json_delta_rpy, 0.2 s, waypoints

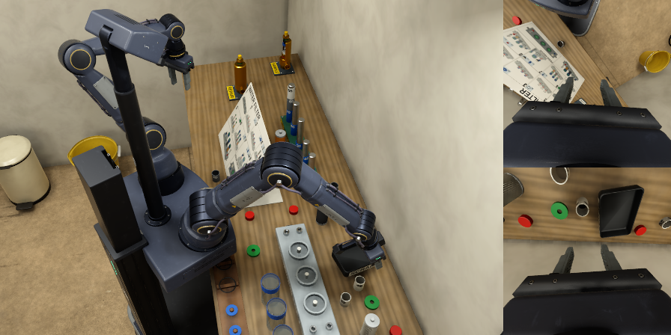R 434 -536 156, 34 -9 -94, 27 96 1, 52. L 260 295 395, 0 0 -100, -36 93 0, 52. Base. Camera -314 -979 1416, 39 56 -73, 81 -58 -2

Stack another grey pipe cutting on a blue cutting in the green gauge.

{"right": {"position": {"x": -18.0, "y": -54.9, "z": -6.8}, "rotation": {"roll": -0.4, "pitch": -0.9, "yaw": -5.6}}, "left": {"position": {"x": -0.1, "y": 0.0, "z": 0.0}}}
